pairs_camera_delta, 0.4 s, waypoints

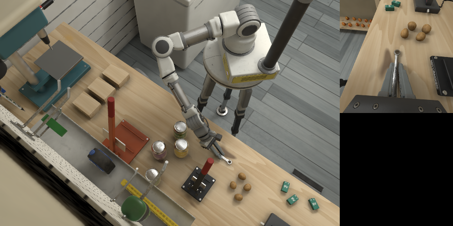R 240 200 1377, 54 67 50, -61 73 -31, 12. Camera 1357, -1 -41 -91

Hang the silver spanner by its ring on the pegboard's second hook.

position x=-1 y=-10 z=-23 rotation rx=+0.0 ry=+0.2 rz=+0.5 grip=-12
